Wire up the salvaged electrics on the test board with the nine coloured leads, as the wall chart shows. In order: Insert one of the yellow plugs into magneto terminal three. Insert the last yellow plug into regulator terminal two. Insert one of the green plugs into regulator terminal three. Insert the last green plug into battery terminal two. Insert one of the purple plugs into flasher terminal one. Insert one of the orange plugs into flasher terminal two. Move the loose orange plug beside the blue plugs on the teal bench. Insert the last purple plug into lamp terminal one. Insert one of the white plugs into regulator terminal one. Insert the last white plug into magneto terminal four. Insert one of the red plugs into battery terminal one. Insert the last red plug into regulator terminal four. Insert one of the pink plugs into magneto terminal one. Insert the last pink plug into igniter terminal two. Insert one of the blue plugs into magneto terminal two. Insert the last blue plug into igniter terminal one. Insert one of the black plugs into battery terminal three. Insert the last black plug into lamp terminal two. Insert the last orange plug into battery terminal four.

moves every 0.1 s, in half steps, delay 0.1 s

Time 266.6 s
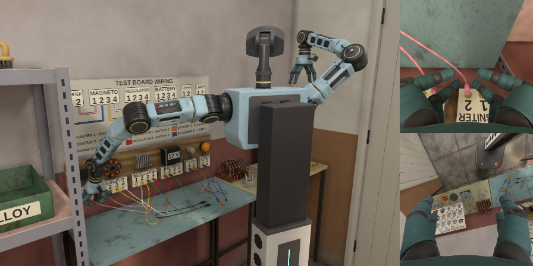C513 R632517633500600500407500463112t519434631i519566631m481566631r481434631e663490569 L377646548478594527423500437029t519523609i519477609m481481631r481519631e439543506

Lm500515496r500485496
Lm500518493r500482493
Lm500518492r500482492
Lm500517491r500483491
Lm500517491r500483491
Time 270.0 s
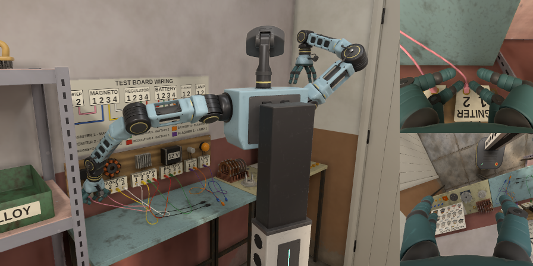C513 R632517633500600500407500463112t519434631i519566631m481566631r481434631e663490569 L375645550477594527423500437029t519523609i519477609m481485626r481515627e439543508

Lm500495502r500506502
Lm500498503r500503503
Lm500502503r500498503
Lm500502503r500498503
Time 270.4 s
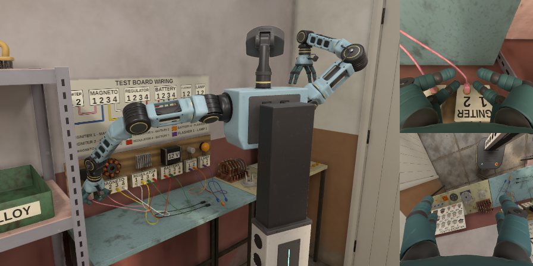C513 R632517633500600500407500463112t519434631i519566631m481566631r481434631e663490569 L375645550477594527423500437029t519523609i519477609m481481629r481519629e439543508

Lm500501502
Lr500500502
Lm500500501
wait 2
L507488491
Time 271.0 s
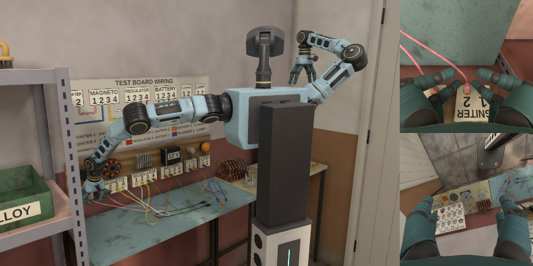C513 R632517633500600500407500463112t519434631i519566631m481566631r481434631e663490569 L375645550477594527423500437029t519523609i519477609m481482631r481518631e439543508

L516476484
L538458473500498500500
L561448467500494500500e530450425
L595454480500486500500
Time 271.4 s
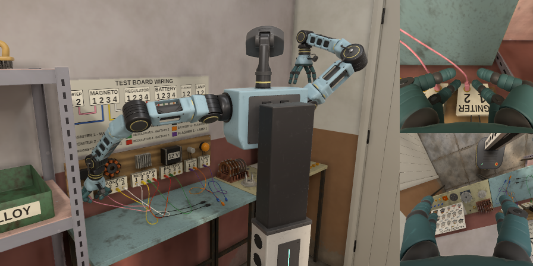C513 R631517633500600500407500463112t519434631i519566631m481566631r481434631e663490569 L379640546477594526423499436029t519523609i519477609m481482631r481518631e441538501

L625468504500476500500
L646482527500466498500
L654490544502458498500
L653494550502450498500
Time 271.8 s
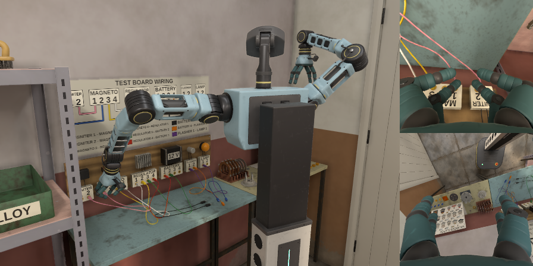C513 R632517633500600500407500463112t519434631i519566631m481566631r481434631e663490569 L399636548473594522435499424029t519523609i519477609m481482631r481518631e446530493

L648498553502446500500e503508492
L644498553502440500500e493526505
L639498552502438502500
L635498552502434500500
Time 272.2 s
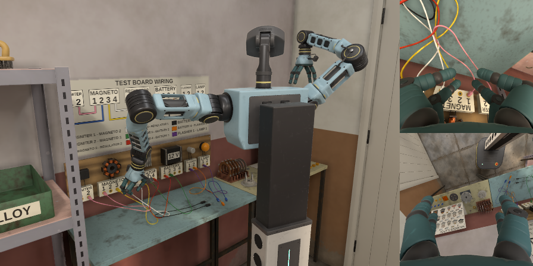C513 R632517633500600500407500463112t519434631i519566631m481566631r481434631e663490569 L422636556468594513461499408029t519523609i519477609m481482631r481518631e446532493

L631498551502434500500
L629498549502432500500
L625498548500430500500
L623498548500430500500
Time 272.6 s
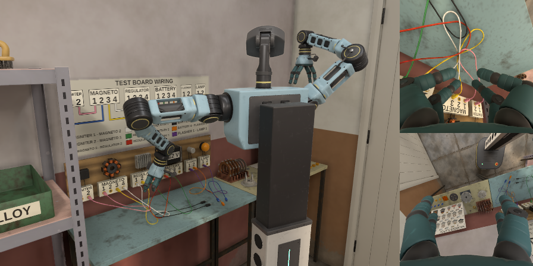C513 R632517633500600500407500463112t519434631i519566631m481566631r481434631e663490569 L440636562465594503492500400029t519523609i519477609m481482631r481518631e442538500

L621500548500428500500
L619500547500428500500
L617500547500428500500e498564629
L615500545500428500500e508558626
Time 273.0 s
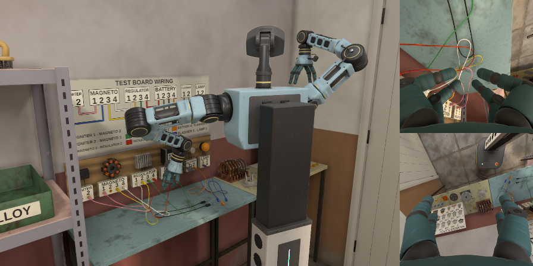C513 R632517633500600500407500463112t519434631i519566631m481566631r481434631e663490569 L462636571467594487535500406029t519523609i519477609m481482631r481518631e437552523

L613500545500430500500
L613500545500430500500
L613502547500430500500
L612504551502430498500
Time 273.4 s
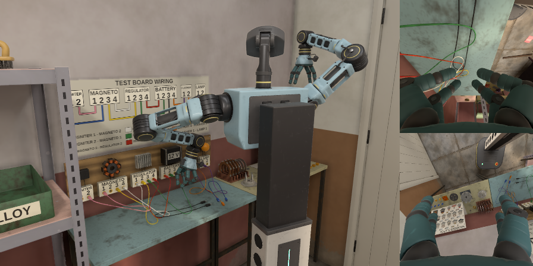C513 R632517633500600500407500463112t519434631i519566631m481566631r481434631e663490569 L480636578474593476568500426029t519523609i519477609m481482631r481518631e441561542

L610508556502430498500
L607514560502432498500e556546586
L604518566500432498500
L602522570500436500500
